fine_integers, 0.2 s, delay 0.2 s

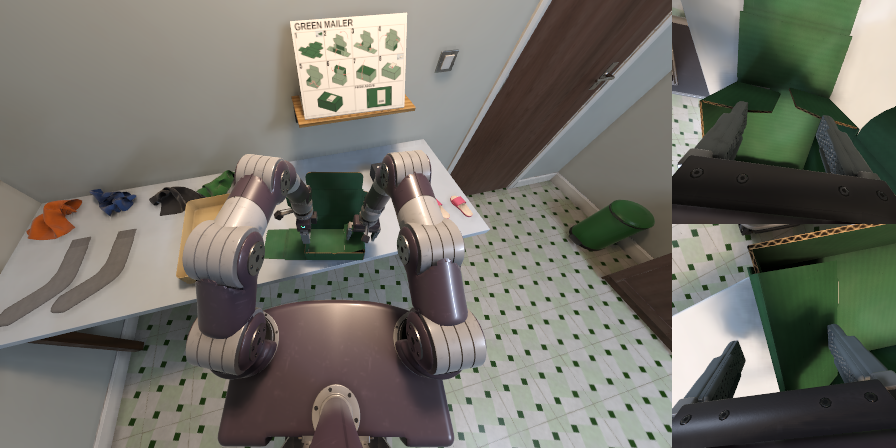R 470 -102 845, -1 12 -99, -1 99 12, 94. L 471 116 883, -1 1 -100, 100 1 -1, 78. Base. Head 0 57. Camera 7 -1 1652, 54 0 -84, 0 -100 0
47000,-10158,84454,173,-31313,-1842,9392,47120,11580,88341,-22034,-22166,35,7829,0,0,0,14,9961

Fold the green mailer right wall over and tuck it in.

47160,-10858,80663,154,-31429,-56,9391,46834,11714,87076,-21934,-22071,377,7972,2,5,3,40,9964
